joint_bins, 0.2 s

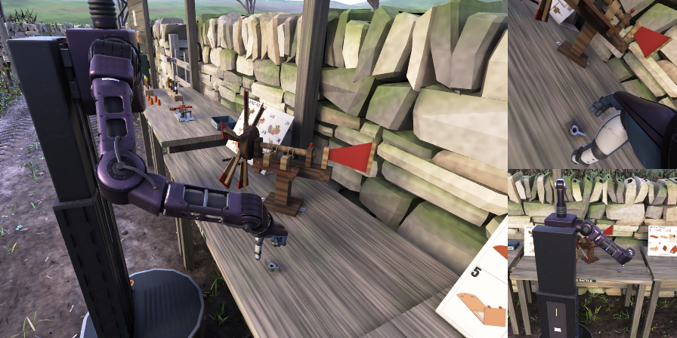R joints -8 53 1 78 84 -49 -52, 391 -422 87, -1 0 -100, 89 46 -1, 65, tips 13 1 105, 20 78 106, 5 79 105, -8 34 55, -18 33 50. Torso joints 806. Base. Camera 145 -961 617, 31 84 -44, 94 -33 3

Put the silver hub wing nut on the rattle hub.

138 123 122 119 127 127 118 206 128 128 128 128 128 128 128 128 128 128 128 128 128 128 128 128 128 128 128
